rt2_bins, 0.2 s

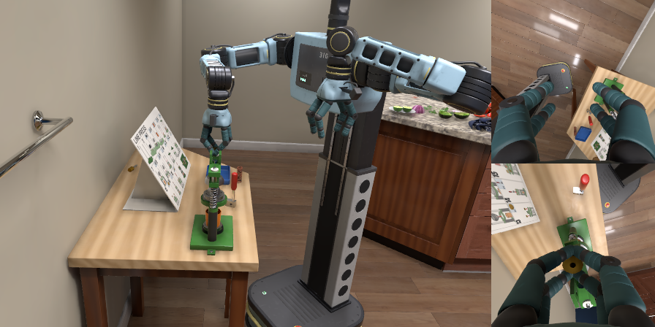R 471 -18 1030, 0 0 -100, -71 71 0, 0, tips 20 -3 129, 19 4 130, -19 4 130, -19 -5 130. L 303 279 1166, -1 0 -100, 98 -18 -1, 54, tips 18 35 131, 19 -35 131, -19 -36 131, -19 35 131. Base. Camera 1007 953 1455, -51 -77 -39, -84 53 6

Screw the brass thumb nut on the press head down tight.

0 128 128 128 128 128 44 255 128 124 130 128 133 131 128 133 131 128 123 131 128 128 128 128 128 128 132 128 128 128 128 128 128 128 128 128 128 128 128 128 128 128
